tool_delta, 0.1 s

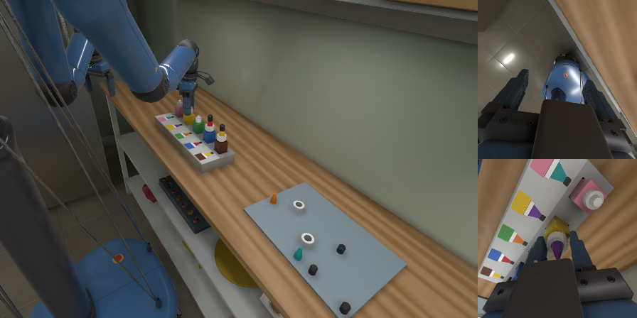R -161 450 967, 0 100 0, 10 0 99, 41. L -541 439 1041, 0 100 4, 98 1 -19, 94. Base. Camera 555, 6 57 82, 100 -10 0

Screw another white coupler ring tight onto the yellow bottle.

R500500500500500495500 L500500500 B500500500
